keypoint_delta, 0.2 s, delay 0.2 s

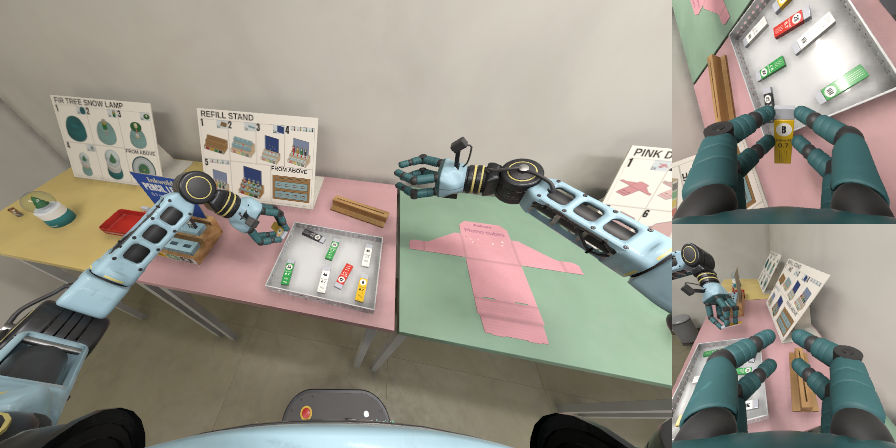R 162 335 442, -86 26 44, 44 -5 90, 16, tips 19 -16 131, 19 16 131, -19 16 132, -19 -16 131. L -157 474 382, 60 79 12, -53 52 -67, 18, tips 19 18 130, 19 -17 131, -19 -17 130, -19 17 131. Base. Head 1 49. Camera 584, 0 76 65, 100 0 0

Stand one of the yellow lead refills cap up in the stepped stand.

R500500500498500496502500504t500499500i500501500m500500500r500500500 L421493485541458546510471532t500496499i500507498m500507498r500493498 B500500500
